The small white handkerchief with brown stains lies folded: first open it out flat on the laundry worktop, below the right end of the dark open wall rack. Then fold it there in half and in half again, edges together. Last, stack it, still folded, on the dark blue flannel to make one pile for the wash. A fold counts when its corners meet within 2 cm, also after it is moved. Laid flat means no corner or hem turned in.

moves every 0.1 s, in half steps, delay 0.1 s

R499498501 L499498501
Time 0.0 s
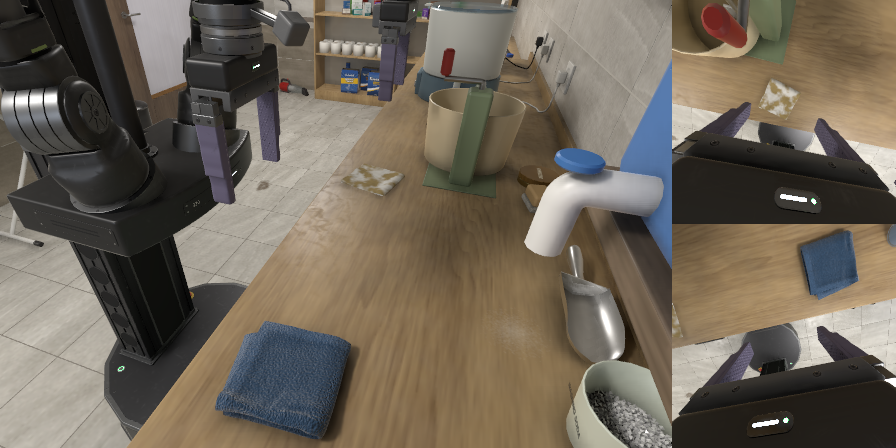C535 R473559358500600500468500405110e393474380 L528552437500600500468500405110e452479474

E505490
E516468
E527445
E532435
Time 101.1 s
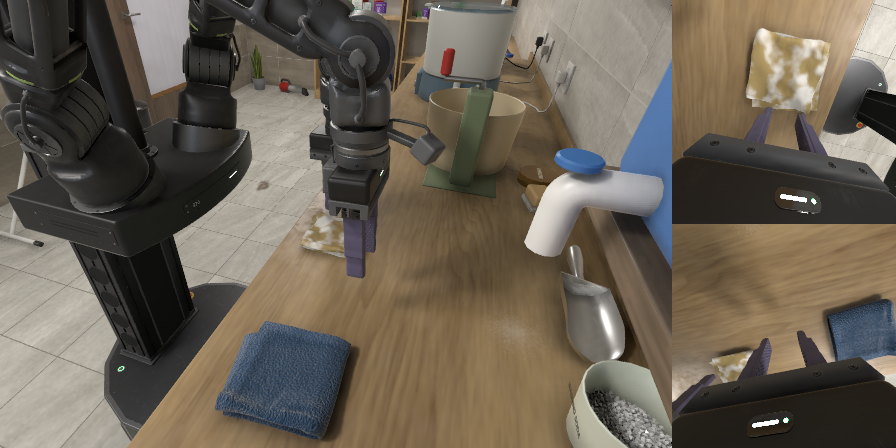C535 R511586349506600498468500405046e429488364 L505600402502600499405502531041e453486453

L498516504
L499512503500500500503
L501506502500500500503
L501502502500500500505
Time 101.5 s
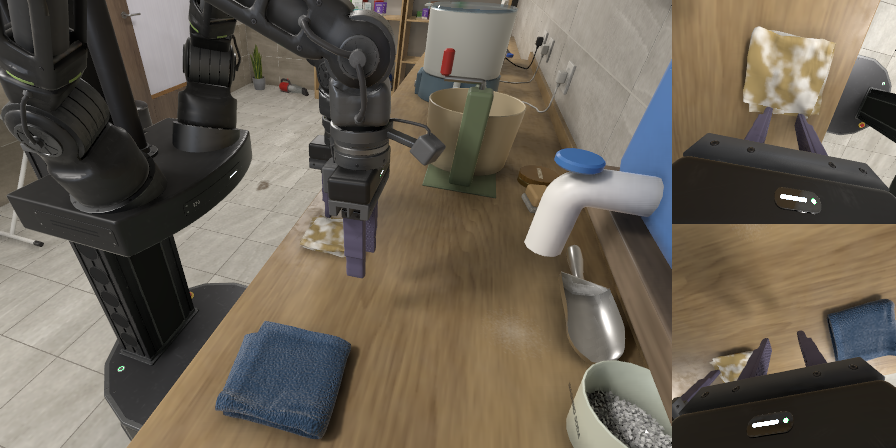C535 R511586349506600498468500405046e429488364 L505603402502600499405502532041e454487452

L501502502
L503502501499500498506
L504502499
L504502502500500500503
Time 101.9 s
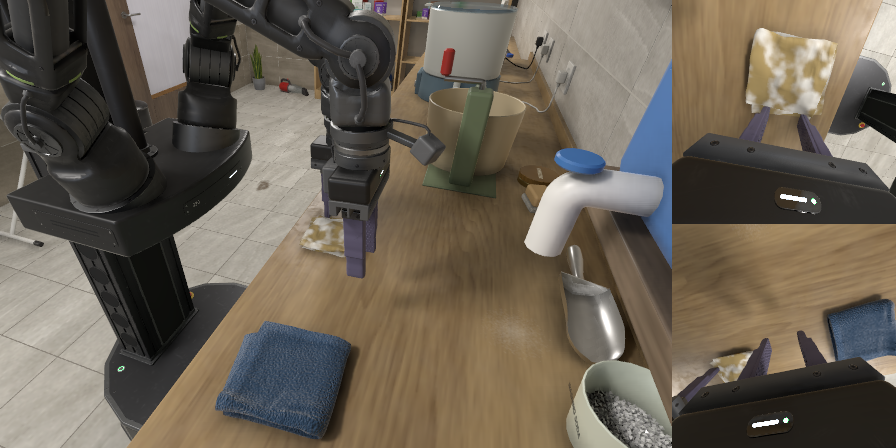C535 R511586349506600498468500405046e429488364 L506603402502600499405502532050e454488451

L504502502
hold
L501494502
L501484502
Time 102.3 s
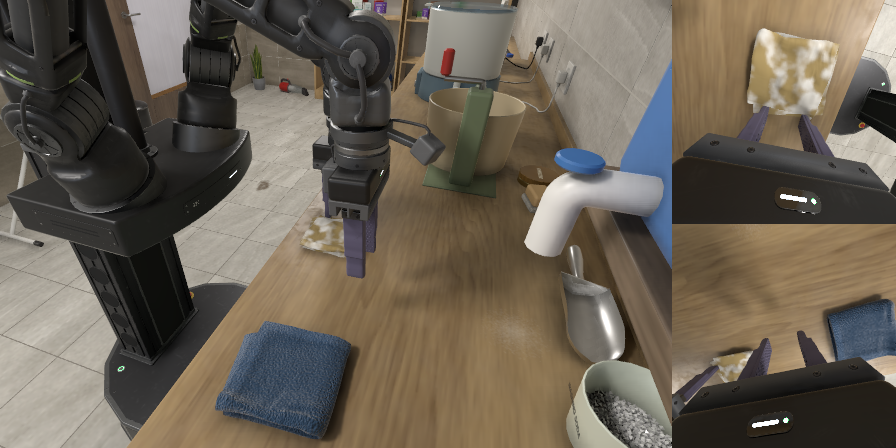C535 R511586349506600498468500405046e429488364 L506603401501600499405502532053e455488451

L499472503
L499464506500498500506
L498460518497492499500
L498460536494484502511
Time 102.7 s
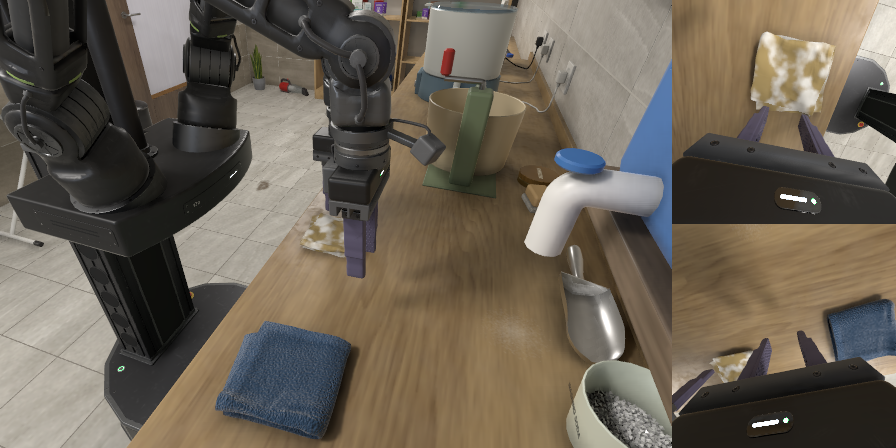C535 R511586349506600498468500405046e429488364 L507598402502600499405502531053e453486453

L498460560489472505500e483470560
L501460579485462506517
L500460592482456503500
L500462592484456501507
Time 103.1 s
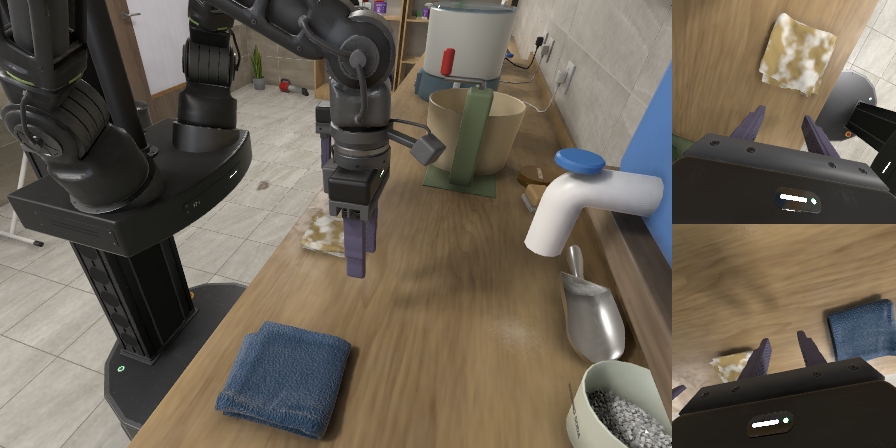C535 R511586349506600498468500405046e429488364 L507589414500600491401501512069e450480467

L499470579487462502500
L499476562488470501500
L498486536494484502500
hold
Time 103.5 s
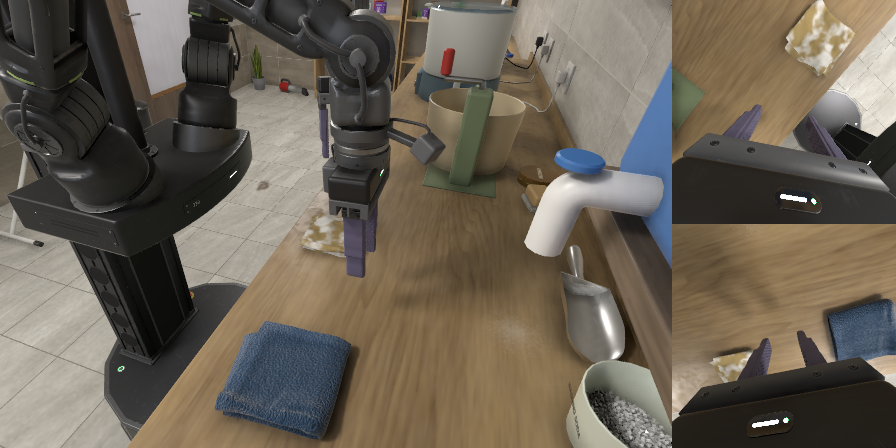C535 R511586349506600498468500405046e429488364 L507583431504598480402500482076e445476490

L498500501502500499500
hold
L498498501
L497500495501498502483
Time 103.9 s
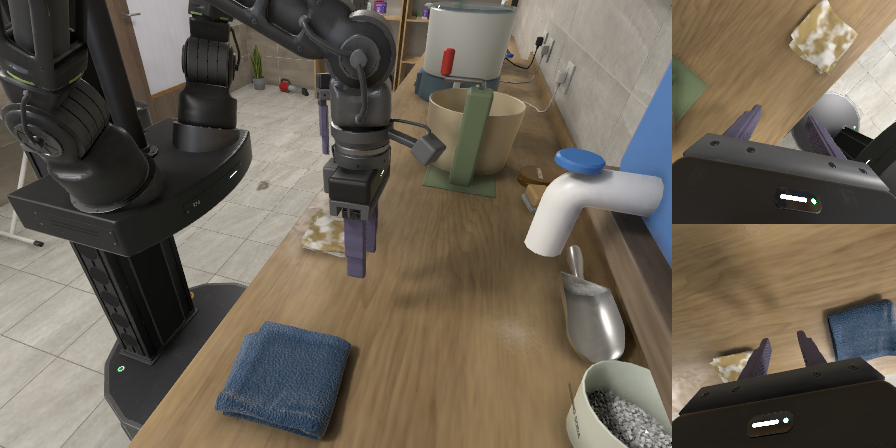C535 R511586349506600498468500405046e429488364 L507582432504598479402500480076e444476492

L482512471506490501500
L467524442511480502467
L455530421512474504500
L454534415513472505464e485510391
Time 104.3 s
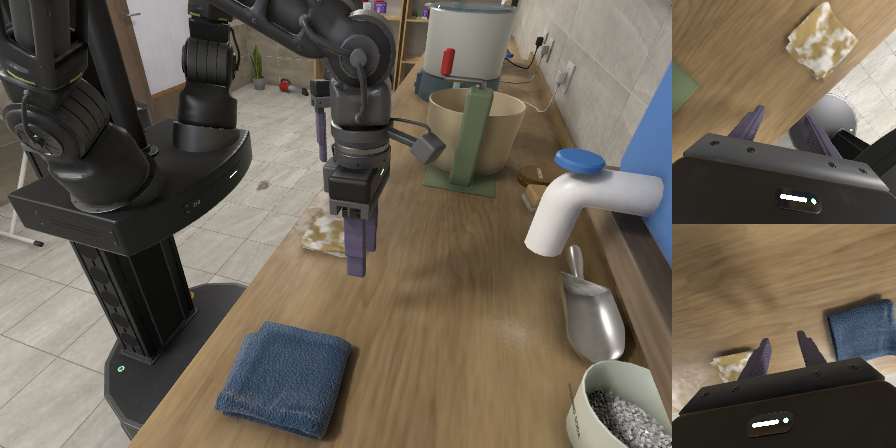C535 R511586349506600498468500405046e429488364 L504585426504599484404500473062e444476484

L458534425513478505500
L466534436511484505500
L477532453508492504500
L486528469508498504500
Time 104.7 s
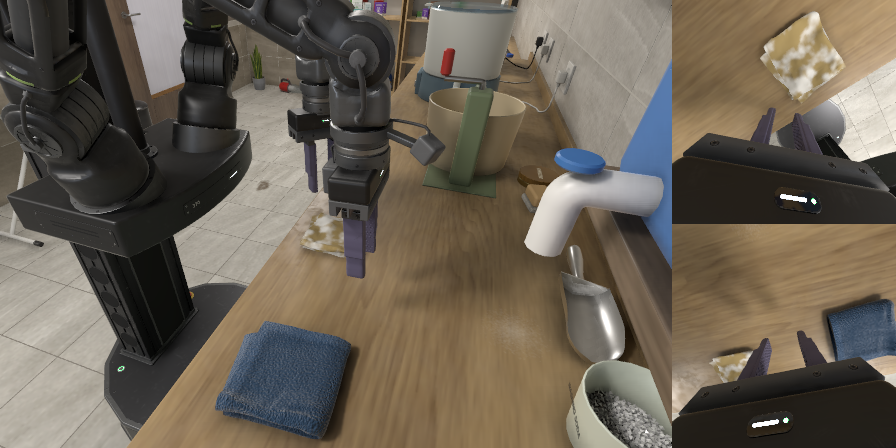C535 R511586349506600498468500405046e429488364 L495593409503600495410500457026e442479462

L491524480
L494524485501500502500
L497524495501500502500
L498522501
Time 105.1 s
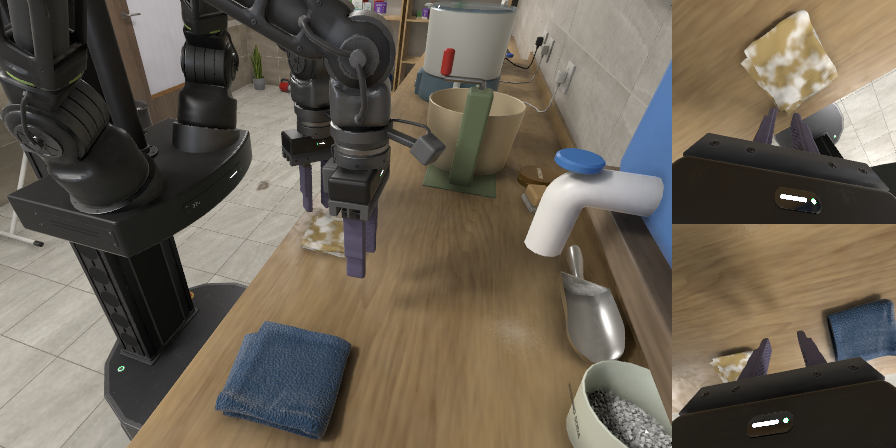C535 R511586349506600498468500405046e429488364 L493598403500600499410500456026e443483453

L498518501
L499512503500500500495
L501506502
L502502503499500498491
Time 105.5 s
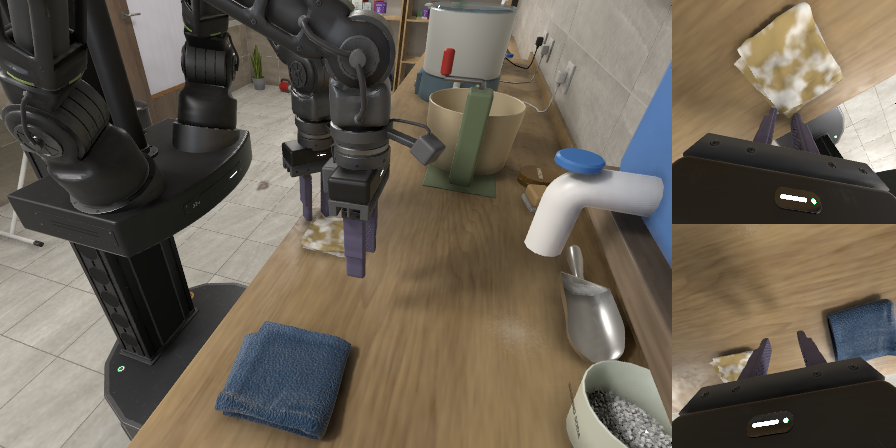C535 R511586349506600498468500405046e429488364 L492603403500600500410500456026e444485451

L503502505
L503502505500500500496
L503502505
L503502505502500499500
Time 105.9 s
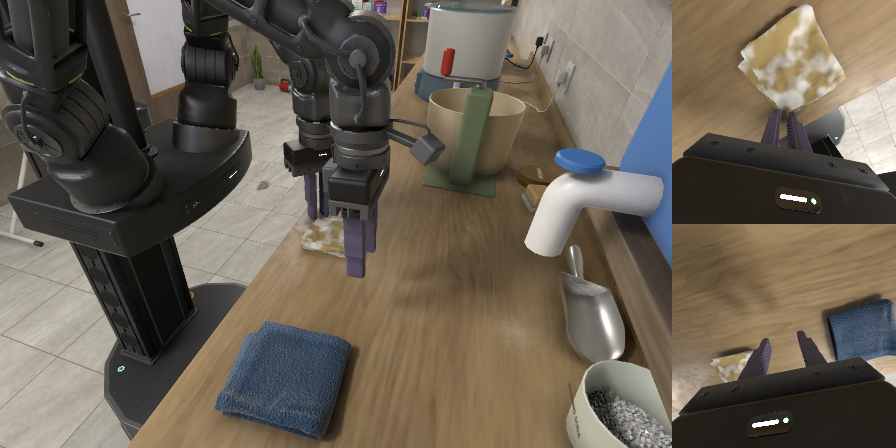C535 R511586349506600498468500405046e429488364 L493603403501600500410500456013e444485451

L503502505506500488500
L502500506513500476500
L499498506516500470500
L501496504516500470500
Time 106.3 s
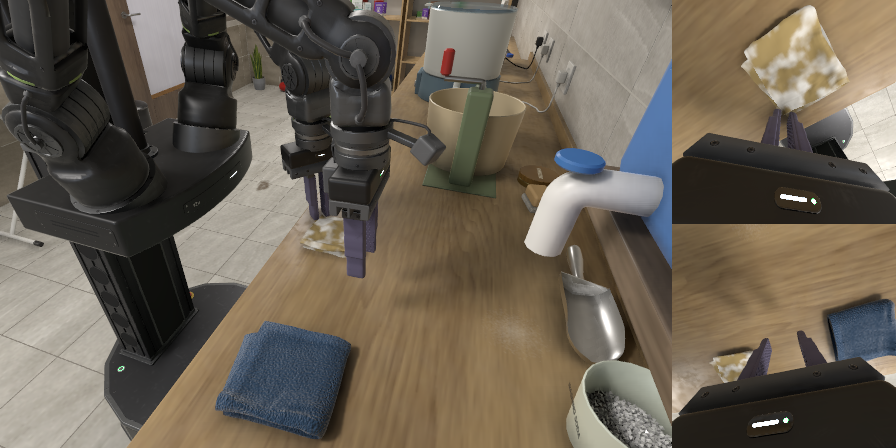C535 R511586349506600498468500405046e429488364 L494603403509600504411510456013e440485448

L501488504509500484500
L501478504502500499500
L501468504496500508500e508488519
L499464503494500512509
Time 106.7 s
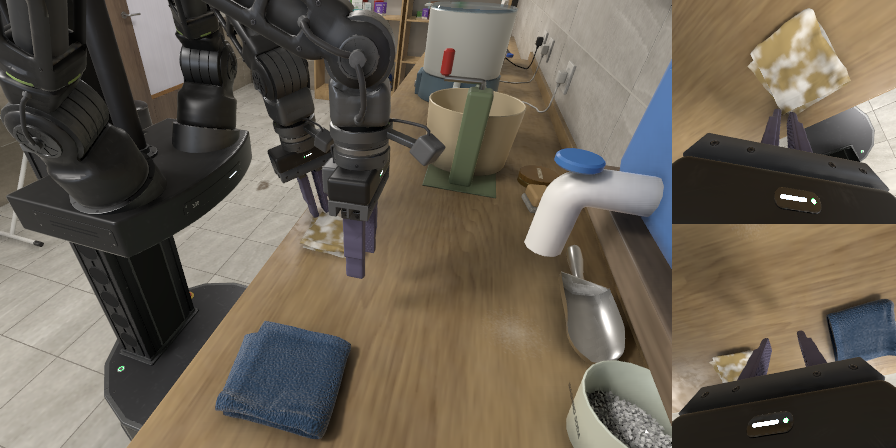C535 R511586349506600498468500405046e429488364 L494600404521597510413523457013e432485446

L500466507494494512500
L503472518494486509519
L506474530493476507500
L508474540490468507517
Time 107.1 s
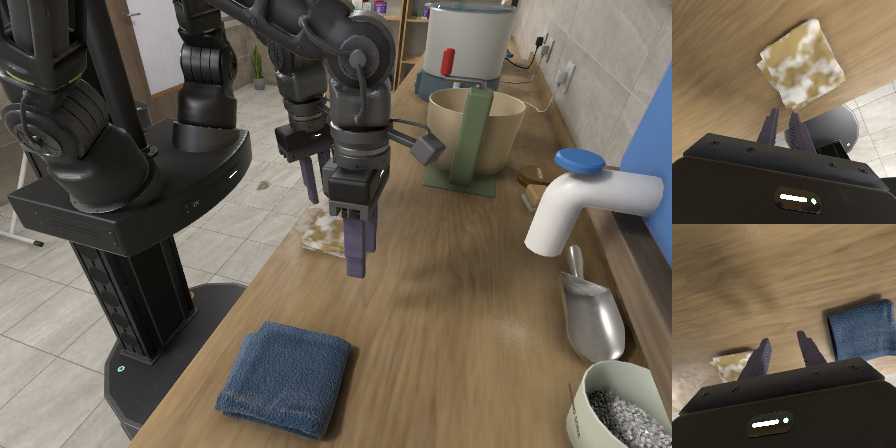C535 R511586349506600498468500405046e429488364 L495593405512599506414514451025e435482452

L511476548489462505500
L513478550491458504510
L511480548491458504500
L513480547491462501510
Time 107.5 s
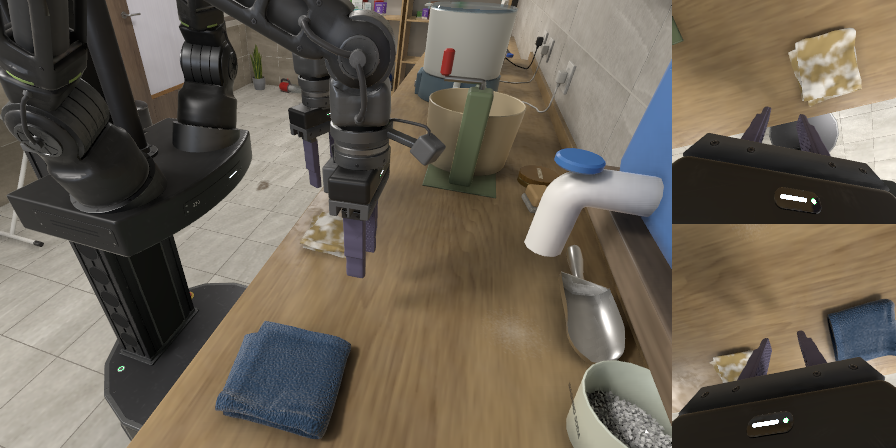C535 R511586349506600498468500405046e429488364 L498588415507600501430506429050e436478461

L511484541493468500500
L507488531496474501500
R498498501 L503492518498486501500
L499496506500496500500
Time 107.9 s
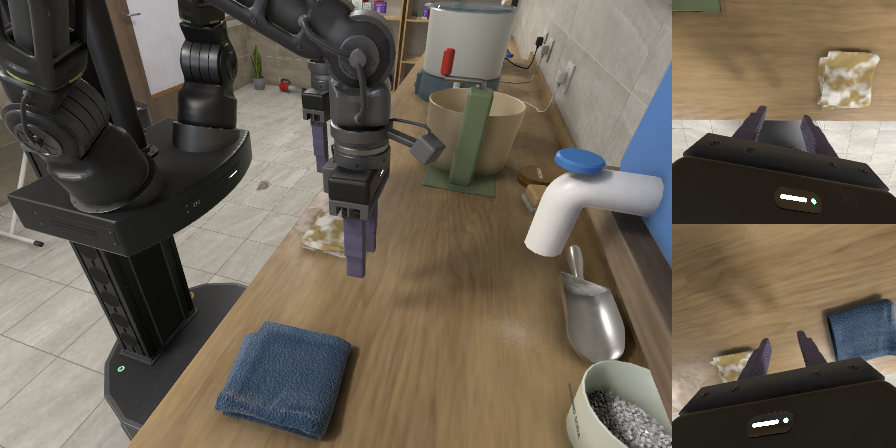C535 R511586349506600498468500405046e429488364 L500585423506600497449501414060e436476469

hold
hold
L502504492500522500500
L505508482501546502500e521508485
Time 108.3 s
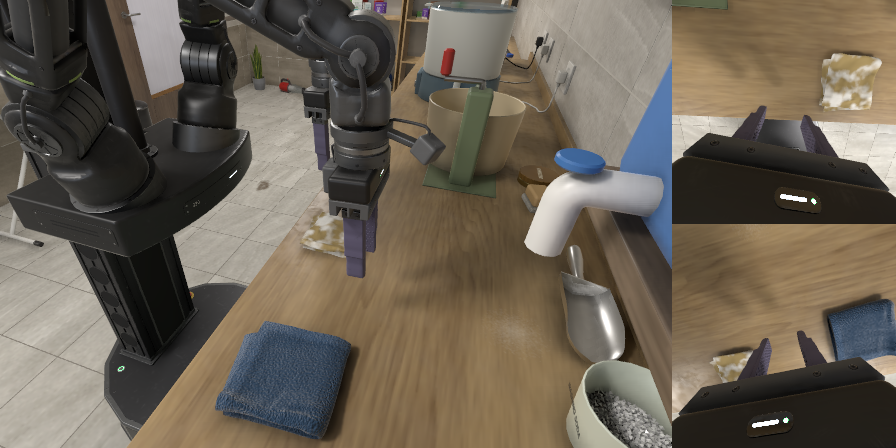C535 R511586349506600498468500405046e429488364 L500585424506600497452500412060e435476469

L508510477502560503500e527510479
L509512474502568503500
L509514472504574502500
L508514470504576502500
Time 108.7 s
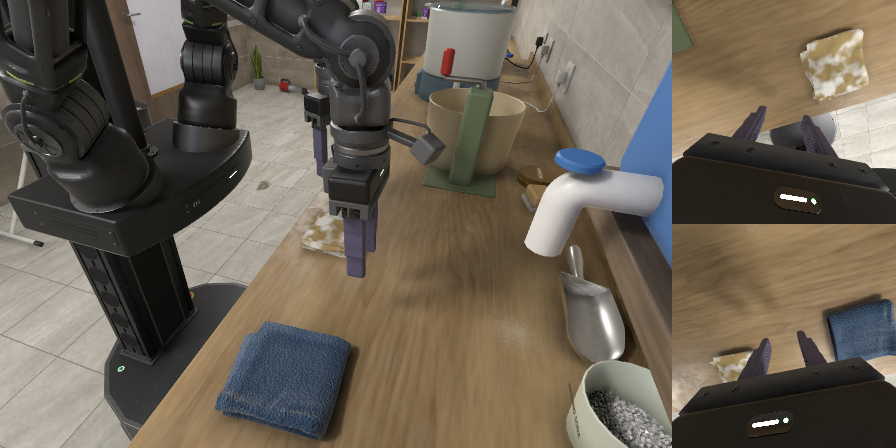C535 R511586349506600498468500405046e429488364 L502587419503600497420500440060e441478466

L507516468503574501500
L508518470503570501503
L508518470503560501500
L507518471502550499500
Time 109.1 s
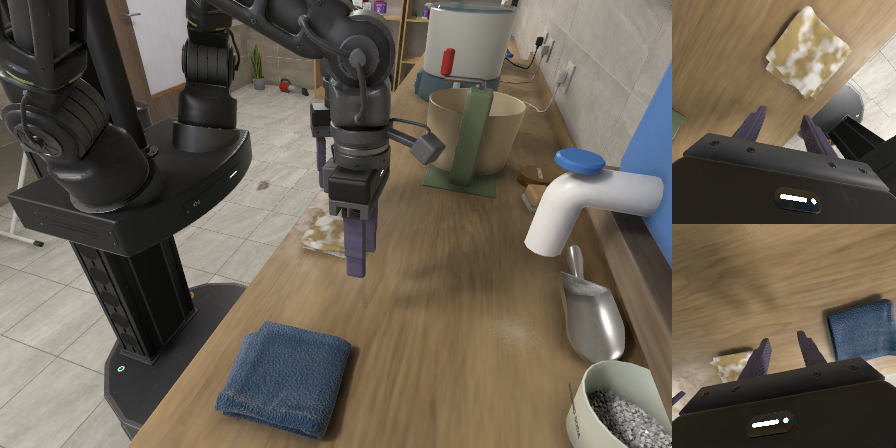C535 R511586349506600498468500405046e429488364 L504591411500600499400500492060e449481461

L503520469499540498500e513516474
L501524470499532498500
L502526474500524500500
L502526482500516500500
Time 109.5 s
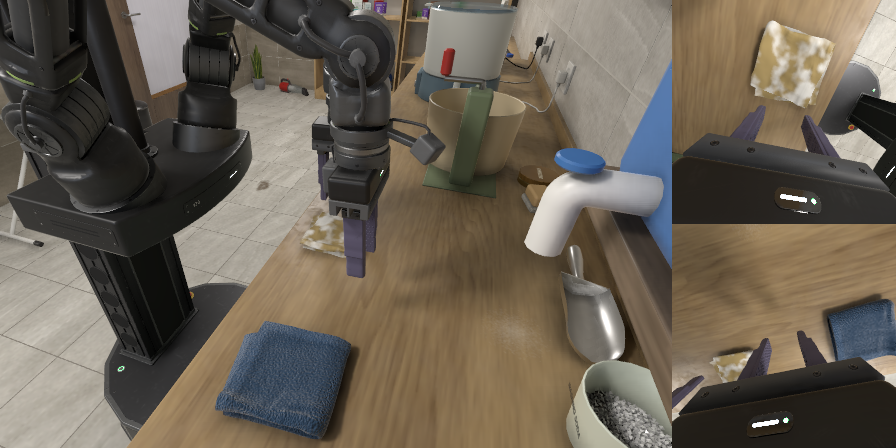C535 R511586349506600498468500405046e429488364 L505596404500600500403500525063e452485455

L500524490
L499522498497502499500
L498518504
L499514503500500500503
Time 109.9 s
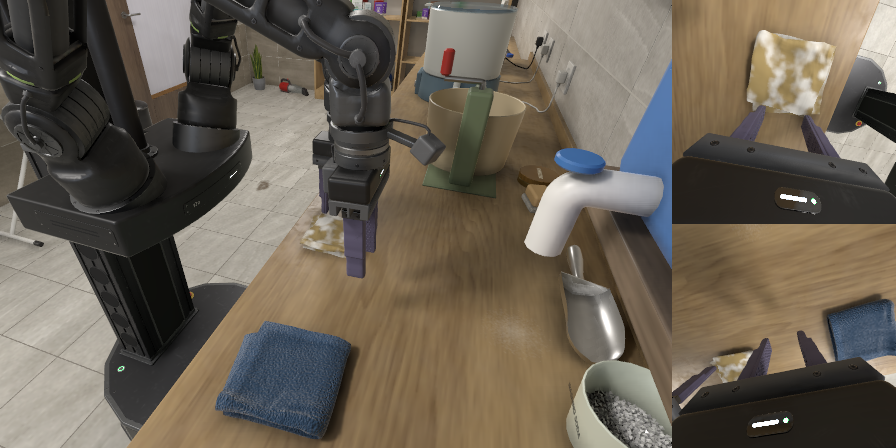C535 R511586349506600498468500405046e429488364 L506602402500600500405500532063e455488452

hold
L498504501500500500507
L501504502
L503504501500500500504
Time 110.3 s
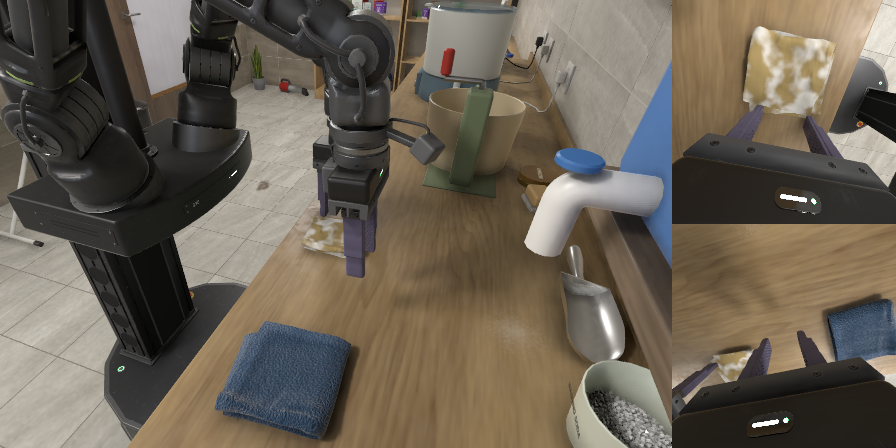C535 R511586349506600498468500405046e429488364 L506603401500600500405500532070e455488451

L504504499
L504502502500498500504
L504502502
L506502501502500499504
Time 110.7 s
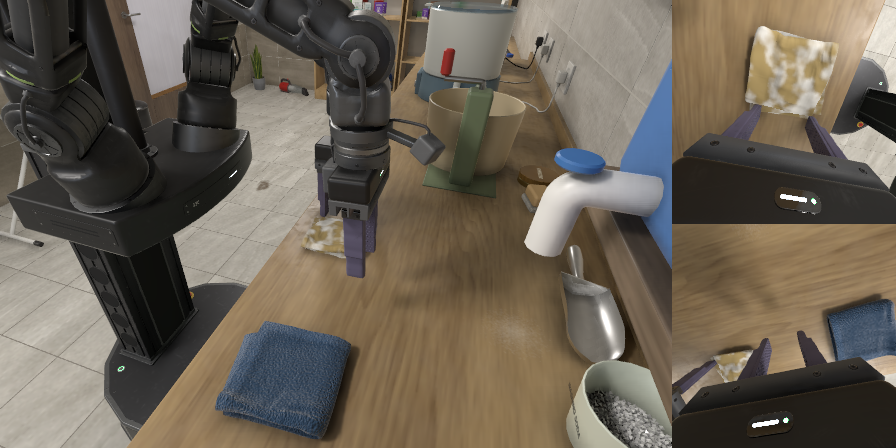C535 R511586349506600498468500405046e429488364 L507603401500600499405500532077e456489451

hold
L503502501
hold
hold
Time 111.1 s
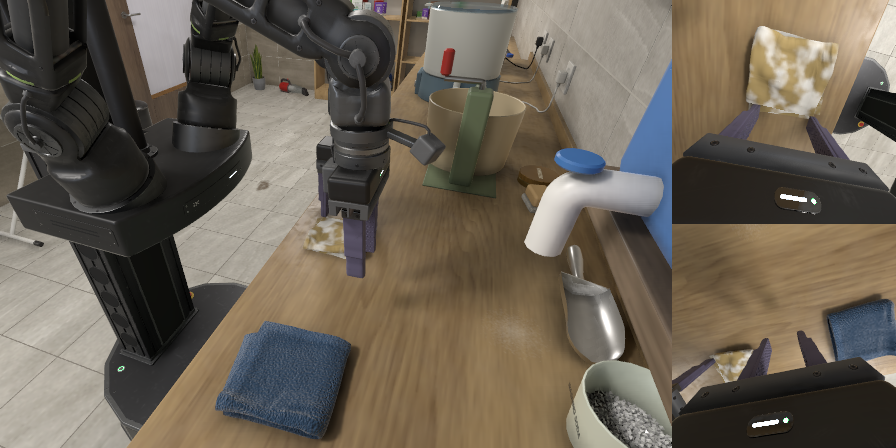C535 R511586349506600498468500405046e429488364 L508603401500600500405500532081e456489451

hold
L499490503
L499476503
L499466503
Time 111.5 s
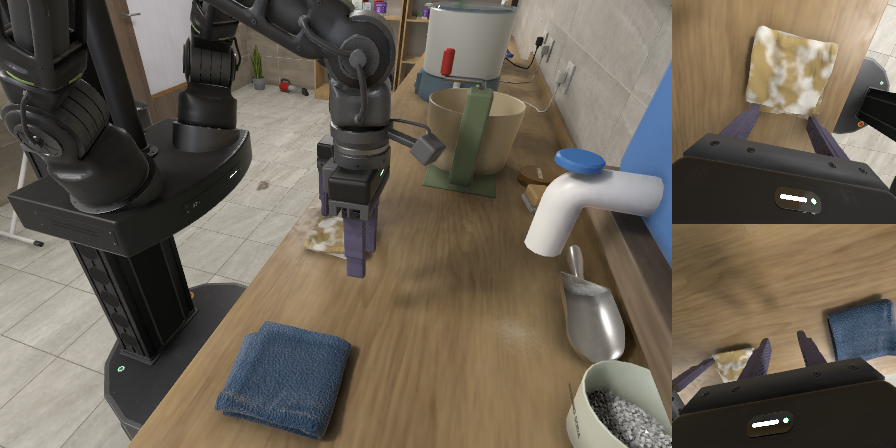C535 R511586349506600498468500405046e429488364 L508602401500600500405500532081e456489451

L496464505500498500500
L495466513498488501500
L492470527496476501500
L489472544494462502500
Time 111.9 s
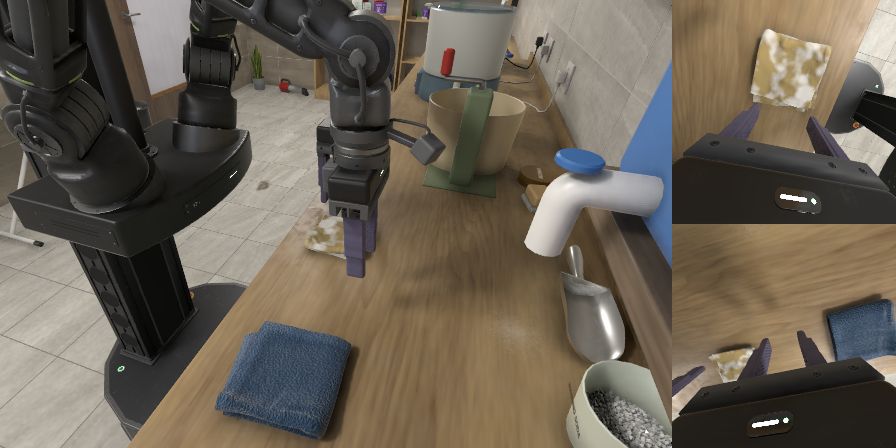C535 R511586349506600498468500405046e429488364 L507595403500600499403500526081e454486454

L487474555494450502500e473472545
L486476561493446500500e470472548
L487478558493446500495e471476549
L487480555496450501500
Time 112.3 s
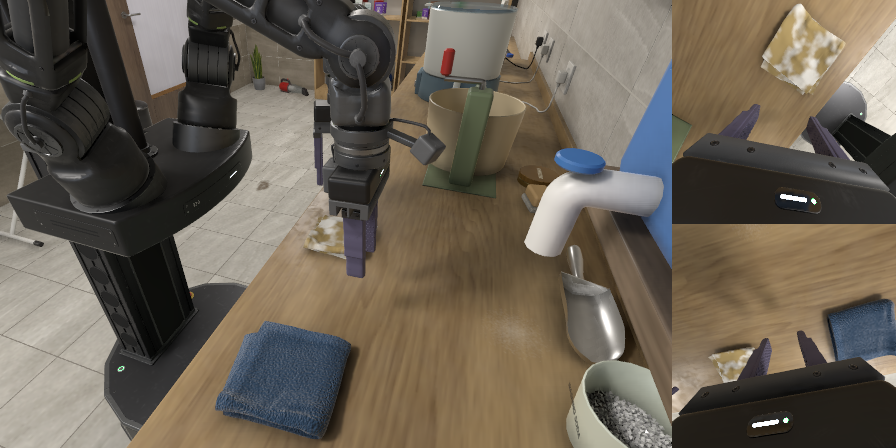C535 R511586349506600498468500405046e429488364 L505589414501600493401500489081e448480465

L488482550497454499489
L490482546499454498500
L490482546500454500484
L489484544500456500500
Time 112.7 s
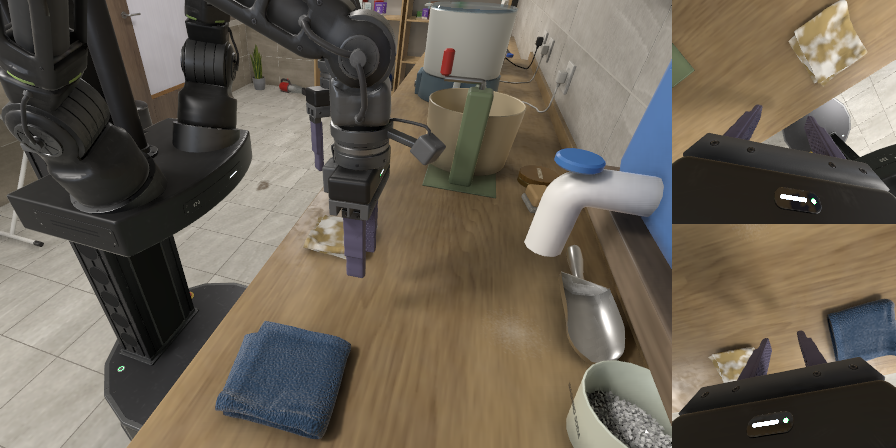C535 R511586349506600498468500405046e429488364 L503585425505600492411500454070e443476476

L491486540499460498495
L492488535499466498500
L494490526500474500500
L496494515500486500500
